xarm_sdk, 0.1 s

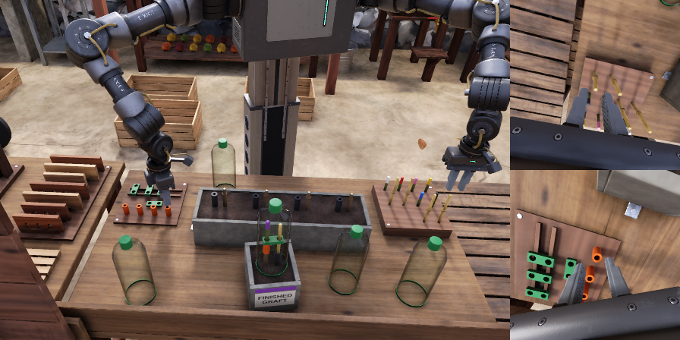R 338 -477 861, -1 0 -100, 98 22 -1, 31. L 601 324 968, 0 0 -100, -29 -96 0, 23. Base. Camera 1250 -445 1689, -75 21 -63, 26 97 2
right.set_servo_cartesian([337.8, -476.6, 861.4, -179.6, -0.1, 102.7])
right.set_gripper_position(241)
left.set_servo_cartesian([600.8, 324.2, 967.8, 179.8, -0.1, -17.0])
left.set_gripper_position(176)
base.move(0.0, 0.0, 0.0)

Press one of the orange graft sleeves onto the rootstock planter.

right.set_servo_cartesian([338.1, -475.8, 857.3, -179.6, -0.1, 102.7])
left.set_servo_cartesian([600.9, 324.2, 967.8, 179.8, -0.1, -17.0])
base.move(-0.2, 0.0, 0.0)
